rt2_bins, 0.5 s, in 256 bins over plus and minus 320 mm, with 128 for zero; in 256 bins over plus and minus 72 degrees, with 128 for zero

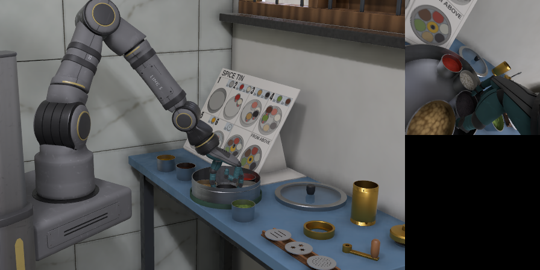R 413 -206 846, 0 1 -100, 57 -82 -1, 35, tips 13 6 105, 13 69 105, 5 38 52. Base. Camera -802 -1004 1384, 78 56 -27, 59 -81 1

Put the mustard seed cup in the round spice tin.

0 127 127 136 128 128 128 126 128 124 128 128 132 128 128 128 128 128 128 128
